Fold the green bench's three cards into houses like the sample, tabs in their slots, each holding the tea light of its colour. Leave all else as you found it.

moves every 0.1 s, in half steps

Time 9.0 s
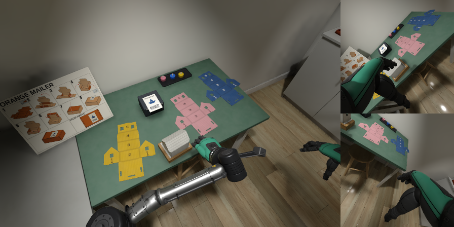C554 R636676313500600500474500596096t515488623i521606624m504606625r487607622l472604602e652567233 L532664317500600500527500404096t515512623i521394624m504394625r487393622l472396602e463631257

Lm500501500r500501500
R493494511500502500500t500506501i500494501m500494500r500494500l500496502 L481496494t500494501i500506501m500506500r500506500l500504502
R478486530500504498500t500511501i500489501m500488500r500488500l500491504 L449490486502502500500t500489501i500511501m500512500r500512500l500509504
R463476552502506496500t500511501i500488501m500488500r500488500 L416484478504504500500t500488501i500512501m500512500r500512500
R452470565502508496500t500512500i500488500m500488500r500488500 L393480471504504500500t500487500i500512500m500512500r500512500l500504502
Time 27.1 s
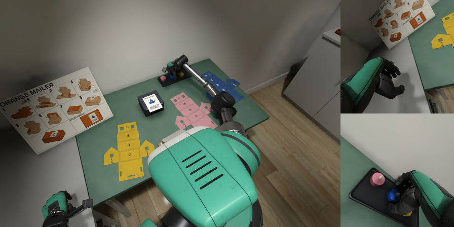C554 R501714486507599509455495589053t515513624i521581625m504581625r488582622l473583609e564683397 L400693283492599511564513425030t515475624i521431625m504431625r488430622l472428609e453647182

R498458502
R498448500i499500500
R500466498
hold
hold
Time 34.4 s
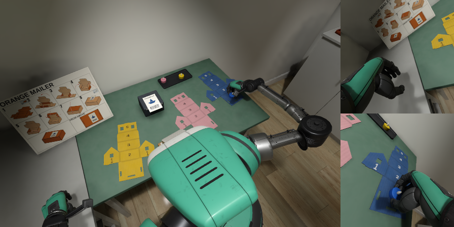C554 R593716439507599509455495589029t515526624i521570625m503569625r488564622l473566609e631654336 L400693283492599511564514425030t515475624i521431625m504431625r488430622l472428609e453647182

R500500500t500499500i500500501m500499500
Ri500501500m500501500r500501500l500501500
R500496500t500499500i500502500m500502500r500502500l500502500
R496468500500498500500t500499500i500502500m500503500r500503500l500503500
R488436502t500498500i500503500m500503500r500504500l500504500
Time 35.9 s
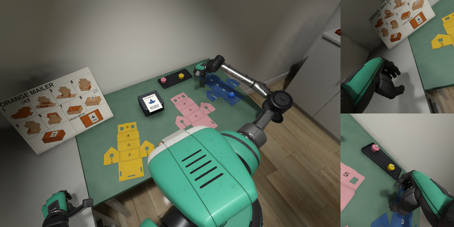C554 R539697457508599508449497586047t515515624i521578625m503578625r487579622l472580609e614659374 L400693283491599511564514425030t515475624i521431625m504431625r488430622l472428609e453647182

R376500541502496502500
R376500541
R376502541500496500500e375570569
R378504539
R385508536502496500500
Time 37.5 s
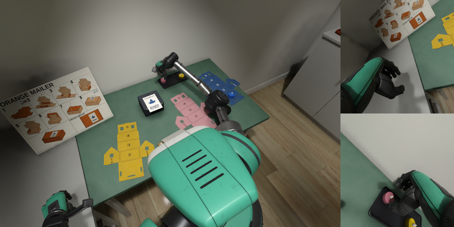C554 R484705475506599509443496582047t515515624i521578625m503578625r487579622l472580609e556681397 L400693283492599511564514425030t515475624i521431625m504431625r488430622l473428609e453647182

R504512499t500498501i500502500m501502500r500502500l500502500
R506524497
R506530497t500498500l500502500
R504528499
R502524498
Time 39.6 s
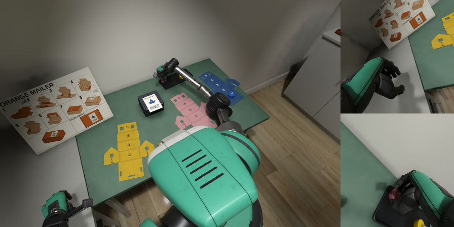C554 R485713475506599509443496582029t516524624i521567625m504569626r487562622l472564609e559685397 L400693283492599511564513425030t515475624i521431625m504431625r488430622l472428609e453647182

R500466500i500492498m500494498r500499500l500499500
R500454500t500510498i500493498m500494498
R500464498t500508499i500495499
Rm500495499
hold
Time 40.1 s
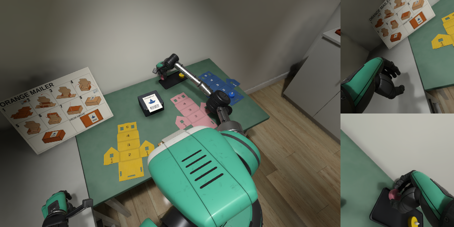C554 R485706475506599509443496582029t515524624i521566625m504568626r487561622l472563609e558682397 L400693283492599511564514425030t515475624i521431625m504431625r488430622l473428609e453647182

hold
R517498476500488500500
R537496448500476500500
R556496422500464500500
R562496409500458500500t500511497i499494499m500495498
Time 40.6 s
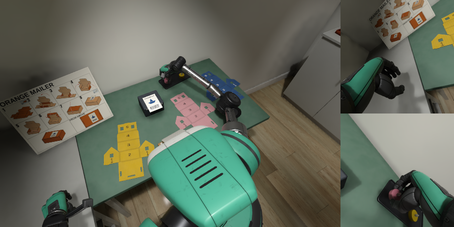C554 R493706464505599510429496571029t515524624i521567625m504568626r487561622l472563609e571683396 L400693283492599511564513425030t515475624i521431625m504431625r488430622l472428609e453647182

R567496399500452500500t500513497m501494498
R567496396500450498500t500514497i500493498
R570496394498450498500t500513497i500493498
R570496394498450500500m500494498
R570496394498450500500e597396429
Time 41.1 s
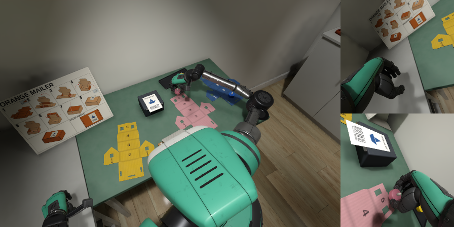C554 R510706438500599512407496535028t515524624i521566625m504568626r487561622l472563609e602671385 L400693283492599511564513425030t515475624i521431625m504431625r488430622l472428609e453647182

R568496394498450500500e580404423
R570498394498452500500e569424418
R571498396498452500500
R571498398498452500500
R567498399498452500500
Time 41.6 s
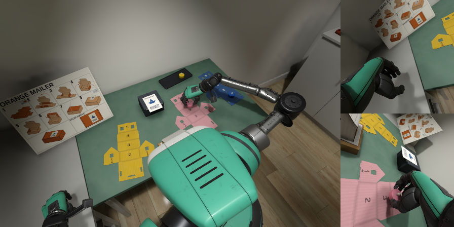C554 R527705412495599512400496494028t515524624i521566625m504568626r487561622l472563609e619652365 L400693283492599511564513425030t515475624i521431625m504431625r488430622l472428609e453647182

R562498405498454498500
R559498413498458498500
R552498422498464498500
R547500431498468500500
R540500440498470500500
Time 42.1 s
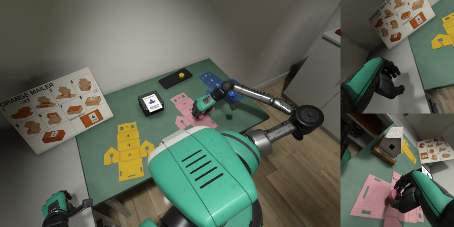C554 R540705392492599510407496463028t515524624i521566625m504568626r487561622l472563609e628651347 L400693283492599511564513425030t515475624i521431625m504431625r488430622l473428609e453647182

R534500450498474500500
R520500470
R508500487
Rt499509498i500496499m500495498
hold
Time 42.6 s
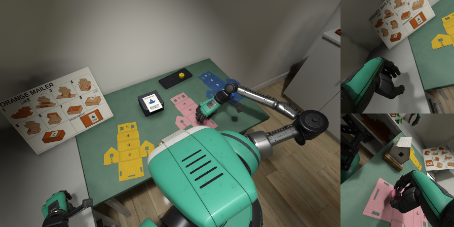C554 R543705386492599508411496455028t515524624i521566625m504568625r487561622l472563609e630652342 L400693283492599511564513425030t515475624i521431625m504431625r488430622l472428609e453647182

R502502500
R506518503t500509498
R508536503500498500500
R506544503
R504540500
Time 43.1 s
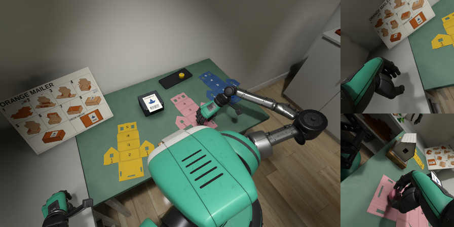C554 R544712387492599508411496454028t514524624i521566625m504568625r487561622l472563609e629653342 L400693283492599511564513425030t515475624i521431625m504431625r488430622l473428609e453647182

R502530500
R500522500
R498512500
R500510500t501511498i499496499m501495499
Rt501513498
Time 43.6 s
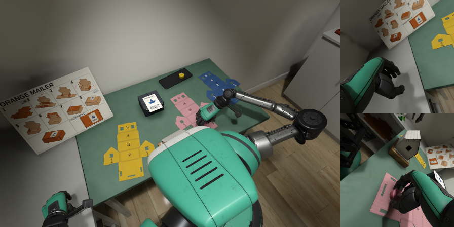C554 R544715387492599508411496454028t514523624i521566625m504568625r487561622l472563609e629653343 L400693283492599511564514425030t515475624i521431625m504431625r488430622l473428609e453647182

Rt502514497i499495499m501494499
Rt501511498i500496499m500496499
R500502500t500503500i500499500m500498500
R500500500t500499500i500501500m500501500r500501500l500501500
R498500502t500498500i500501500r500502500l500502500
R498494502t500498500i500502500m500502500r500503500l500503500
R497468510500506500500t500498500i500503500m500502500r500503500l500503500
R493444521500514500500t500495500i500507500m500506500r500507500l500507500
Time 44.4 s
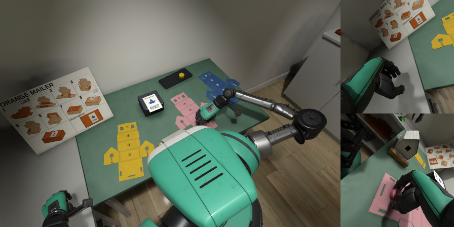C554 R544713387492599508411496455034t514521624i521568625m504570625r487564622l472566609e629653343 L400693283492599511564513425030t515475624i521431625m504431625r488430622l472428609e453647182

R486442547500530500500t501494500i500509500m500508500r500510500l500512500
R479458570500544500500t501496500i500508500r500510500l500513500
R473478587500552500500r500509500
R471492591500554502500
R473498591500556502500
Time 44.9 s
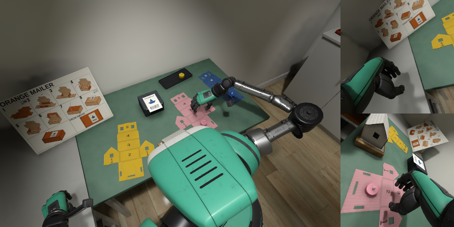C554 R539704405496599510401497490048t515516624i521578625m504578626r487577622l472581609e626649350 L400693283492599511564514425030t515475624i521431625m504431625r488430622l473428609e453647182

R473500589500556502500
R473500589502556500500
R471500591502556500500
R471500591502556500500e458470549
R471500591502556502500
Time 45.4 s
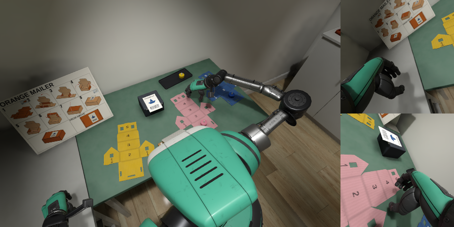C554 R532704428501599510408497538048t515515624i521578625m504578626r487578622l472581609e618644362 L400693283491599511564514425030t515475624i521431625m504431625r488430622l473428609e453647182

R471500591502556500500
R473500591502556500500
R473502591502556500500
R473500589502554500500
R474500583502550500500
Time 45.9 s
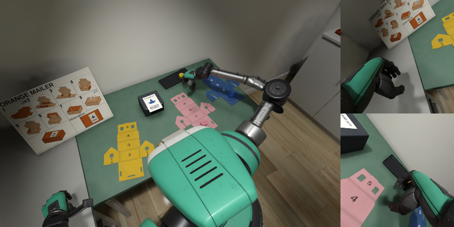C554 R525704451506599509436497577048t515515624i521578625m504578626r487578622l472581609e605645377 L400693283491599511564514425030t515475624i521431625m504431625r488430622l472428609e453647182

R480500576502546500500e445522550
R483502574502546500500
R480500580502548500500
R471500585502550500500
R469502585502550500500
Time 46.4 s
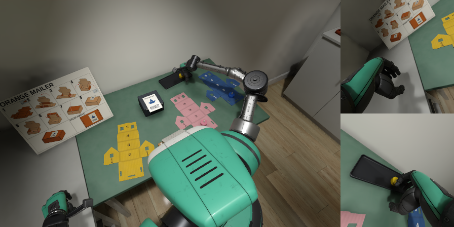C554 R521704471509599506473497596048t515515624i521578625m504578626r487578622l472581609e585641388 L400693283491599511564514425030t515475624i521431625m504431625r488430622l472428609e453647182

R470504579502548500500
R475502569500542500500
R481500552500532500500
R491500527502518500500
R497500508
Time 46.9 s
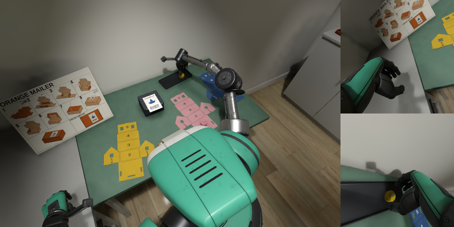C554 R515705486510599502505497600048t515515624i521578625m504578626r487578622l472581609e561642393 L400693283492599510564513425030t515475624i521431625m504431625r488430622l473428609e453647182

hold
hold
R504512502t500498500i500502500m500502500r500502500l501502500
R507526505
R509534507
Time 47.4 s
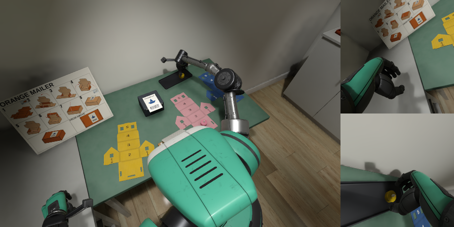C554 R516707487510599503505496600050t515514624i521579625m504580626r487580622l473582609e561643393 L400693283492599511564514425030t515475624i521431625m504431625r488430622l472428609e453647182

R507530505
R504526502
R502524500
R502522498
R500516498
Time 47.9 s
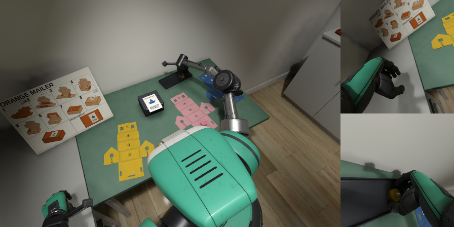C554 R517714487510599503505496600051t515514624i521580625m504580626r487580622l473583609e560646394 L400693283492599511564514425030t515475624i521431625m504431625r488430622l473428609e453647182

R500510500
hold
R500502500
hold
Rt501503500i500497500m500497500r500497500l500498500
R500498500t501509500i500492500m500491500r500491500l500493500
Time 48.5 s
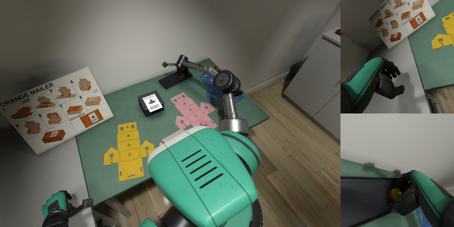C554 R517715487510599503505496600049t515514624i521578625m504579626r487579622l473582609e560646394 L400693283492599511564514425030t515475624i521431625m504431625r488430622l473428609e453647182

R500496500t501512500i500488500m500488500r500488500l500489500
R500494500t500511500i500488500m500488500r500487500l500489500
Rt500510500i500493500m500494500r500494500l500490500
Rt500499500i500501500m500499499r500496500l500495500
Rt500505498i500499499m500499498l500497500
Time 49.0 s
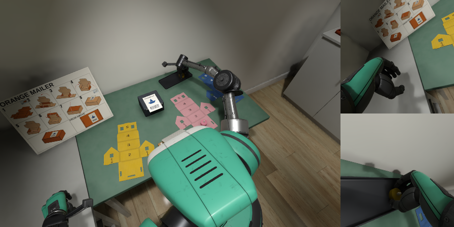C554 R517714487510599503505496600032t515522625i521569626m504569626r487565622l473567610e560646394 L400693283492599511564514425030t515475624i521431625m504431625r488430622l472428609e453647182

Rt501510497i500495498m500497498
R500494498t501514497i500493499m500496499
R503470494500498500500
R506444483500494500500i499493499m500494499r500498500l500498500
R516434454500482500500t500512497i499491498m500493498
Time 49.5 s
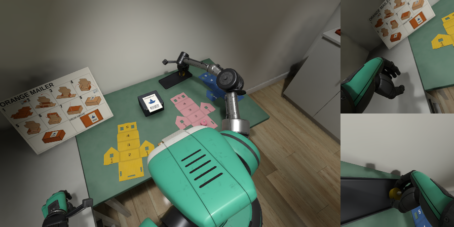C554 R518707485510599504502496600029t516525624i521569626m504569626r487563622l473566610e563643393 L400693284492599511564513425030t515475624i521431625m504431625r488430622l473428609e453647182

R524446420500470498500r500498500l500498500
R533468397500460498500
R534488389500456500500e642520459
R528500401498460500500e625554467
R522504416498468500500e596562472
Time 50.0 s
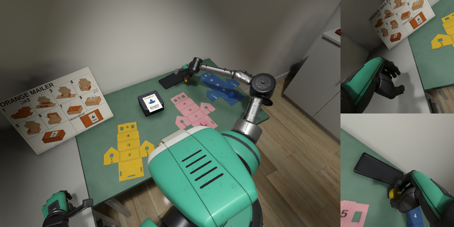C554 R525702461509599508470495595028t515525624i521568625m503569625r487562622l473564610e595644384 L400693283492599511564514425030t515475624i521431625m504431625r488430622l472428609e453647182

R517502428498472500500e570534468
R518502424498470498500e556492455
R522500416498466498500e550458440
R527504413498466498500
R526502419498470500500
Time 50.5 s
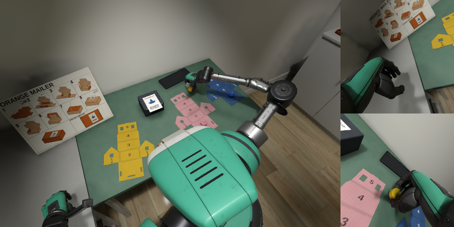C554 R529702440507599510445496583028t515525624i521568625m503569625r487562622l473564610e609642372 L400693283492599511564514425030t515475624i521431625m504431625r488430622l472428609e453647182

R525502429498474500500
R520502440498476500500
R513502457498482500500
hold
R502500496
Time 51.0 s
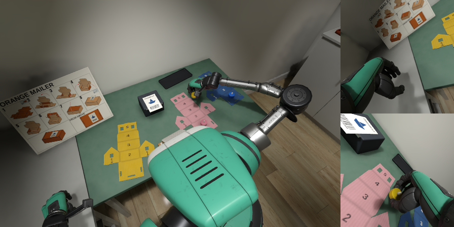C554 R533703429505599510433496574028t515525624i521568625m503568625r487562622l473564610e615637360 L400693283492599511564514425030t515475624i521431625m504431625r488430622l472428609e453647182

hold
hold
hold
R500496500 L500496500
R500488498e502494498 L502486498e500490498
R502472498502500500500e508484501 L502472498e500476496
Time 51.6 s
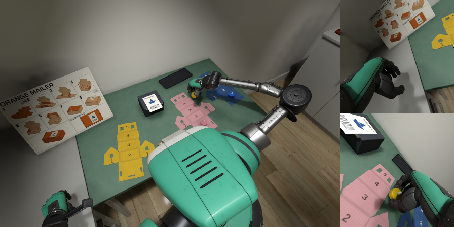C554 R532702430505599509433496574028t515525624i521568625m503568625r487562622l473564610e615636361 L400692283492599511564513425030t515475624i521431625m504431625r488430622l472428609e453647182

R502454498e514472504 L502456496502500502500e499462494
R504444499e513466508 L502444498e495458493
R502442498e513464508 L502440498e493460495
R500450500500500500500e511466507 L500450500e490464497
R498456500e509468509 L498458500e492466497
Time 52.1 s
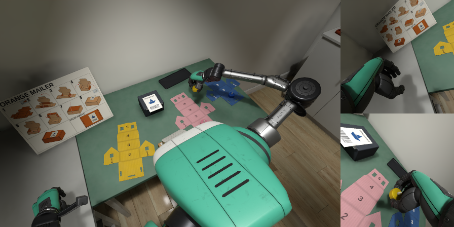C554 R533688429505599510433495574028t515525624i521568625m503568625r487562622l473564610e618628362 L401679283491599511564515425030t515475624i521431625m504431625r488430622l472428609e452637180

R500458500e509470509 L498458500e492466497
R500458500e509470509 L500456500e492468497
R500458500e507470509 L502458500e492468497
R500462500e507472509 L500462500e492470499
R500460502e507472507 L500460502e492472499
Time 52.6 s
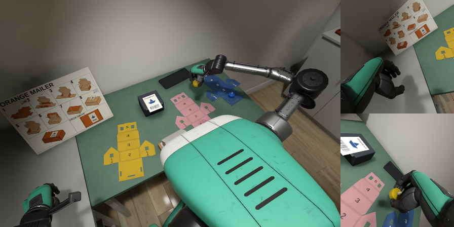C554 R533678429505599510433495574028t515525624i521568625m503568625r487562622l473564610e620621364 L401668283491599511564514425030t515475624i521431625m504431625r488430622l473428609e450629179

R500460500e505472507 L498460502e492474499
R500462500e505474507 L498462500e492474499
R500464502e503474508 L498464500e494472499
R500472502e501474510 L500472500e494472501
Re499484508 L500486502498500500500e496484501
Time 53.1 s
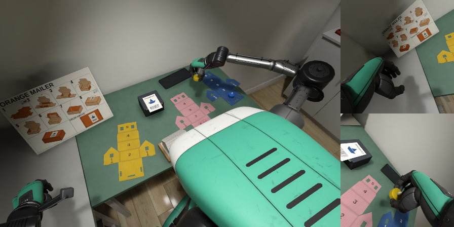C554 R533669430505599510433496574028t515525624i521568625m503568625r487562622l473564610e621614366 L400659283491599511564514425030t515475624i521431625m504431625r488430622l472428609e448622179

R498498500 Le496494503
R498504500498500498500 L500504502
hold
hold
hold
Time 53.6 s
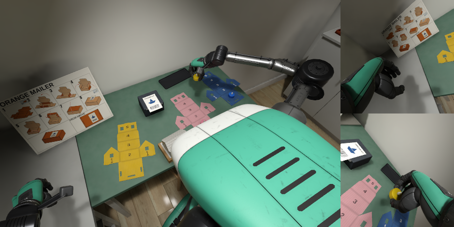C554 R532669430506599510433497574028t515525624i521568625m503568625r487562622l473564610e621614367 L400659284491599510564513424030t515475624i521431625m504431625r488430622l472428609e447621180

R499520478500490502500 L502514502502512498500
R495548455500480502500 L499534506502526498500
R490572434500472500500 L499546508502534498500
R483578425502466500500 L499544508504536500500
R462574419500464500500 L499544508504536500500
